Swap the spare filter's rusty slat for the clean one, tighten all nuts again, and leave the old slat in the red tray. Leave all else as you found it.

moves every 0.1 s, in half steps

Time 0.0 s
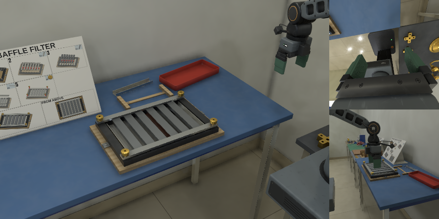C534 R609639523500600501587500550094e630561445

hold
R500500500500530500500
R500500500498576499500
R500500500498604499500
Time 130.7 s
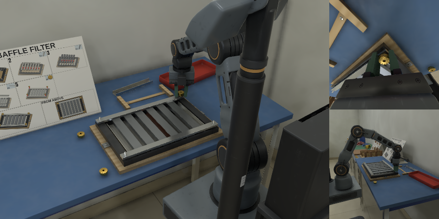C534 R517681547500600500600500507024e544597474

R500500500499388502500
R500500500499386502500
R500500500500386500500
R500500500500386500500
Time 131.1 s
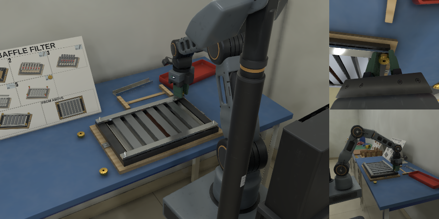C534 R517681547500600500568500574024e544597474

R500500500499388502500
R500500500499388502500
R500500500498386499500
R500500500498386499500
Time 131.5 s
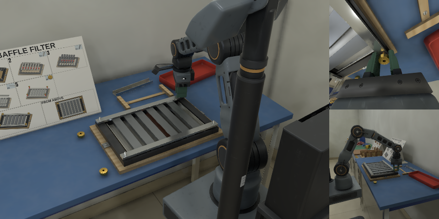C534 R517681547500600500489500599024e544597474

R500500500499394502500
R500500500499436502500
R500500500500478500500
hold
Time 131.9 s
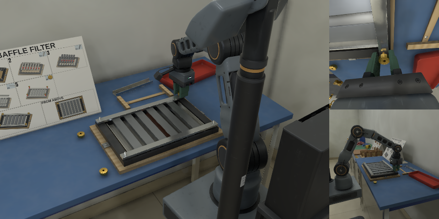C534 R517681547500600500442500581024e544597474

hold
R500500500500500500510
R500500500500500500508
hold
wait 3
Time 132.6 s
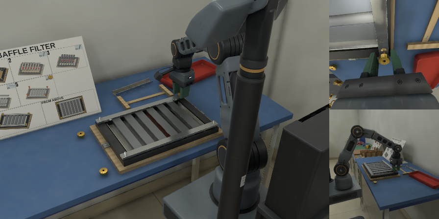C534 R517681547500600500442500581032e544597474

R500500500500526500500
R500500500500574500500
R502500501500606500500
R502500501501616498500
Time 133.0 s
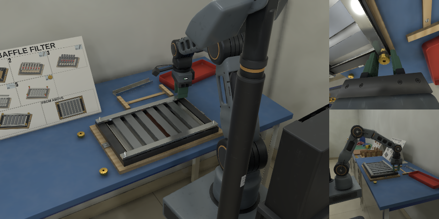C534 R517681547500600500475499597032e544597474

R500500500501618498500
R498500499500618500500
R500500500500618500500
R500500500500618500500
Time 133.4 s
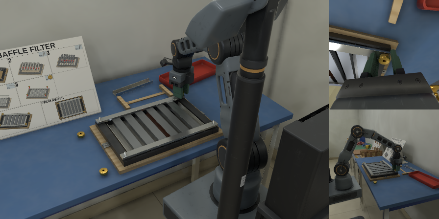C534 R517681547500600500568500573032e544597474

R500500500500616500500
R500500500500616500500
R500500500500618500500
R500500500500618500500
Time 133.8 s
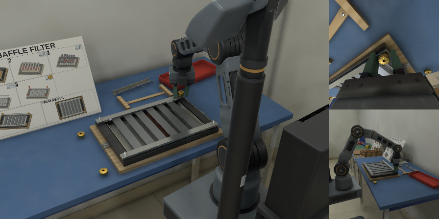C534 R517681547500600500600500505032e544597474

R500500500500618500500
R500500500501618498500
R500500500501616498500
R500500500500616500500
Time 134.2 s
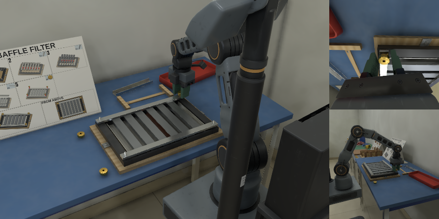C534 R517681547500600500558500418032e544597474

R500498500500618500500
R500498500500618500500
R500500500500616500500
R500500500501616498500
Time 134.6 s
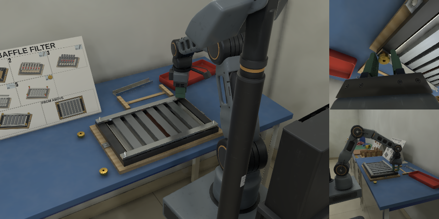C534 R517681547500600500473500404032e544597474

R500500500501592498467
R500500500500544500500
hold
hold
